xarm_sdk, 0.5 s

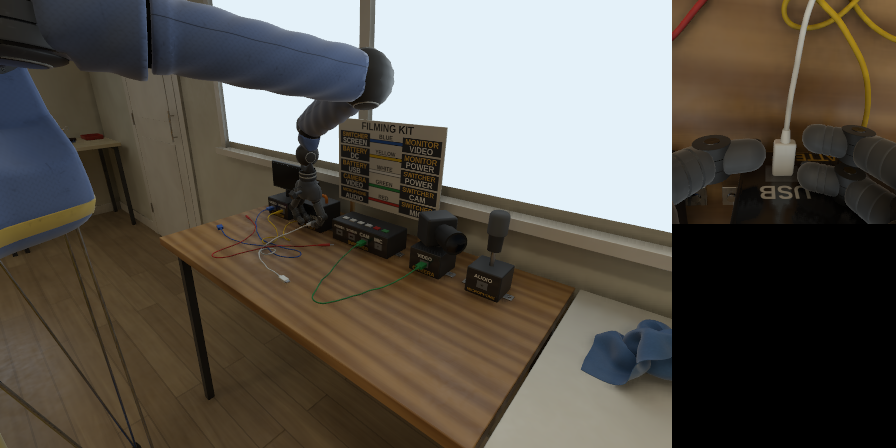R 840 -232 37, 10 7 -99, 31 95 10, 25, tips 0 -25 159, 15 22 160, -15 21 159. Base. Camera -228 -840 540, 84 39 -38, 42 -91 -1
arm.set_servo_cartesian([840.0, -232.3, 36.9, 174.4, 4.2, 161.6])
arm.set_gripper_position(137)
arm.move_thumb(0.0, -25.1, 158.8)
arm.move_index(15.2, 22.4, 159.9)
arm.move_middle(-15.2, 21.3, 159.1)
base.move(0.0, 0.0, 0.0)

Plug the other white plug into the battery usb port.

arm.set_servo_cartesian([833.5, -228.7, 57.1, 174.3, 4.2, 161.5])
arm.set_gripper_position(149)
arm.move_thumb(0.0, -24.9, 158.2)
arm.move_index(15.2, 23.0, 160.2)
arm.move_middle(-15.2, 27.5, 160.3)
base.move(0.0, 0.1, 0.0)
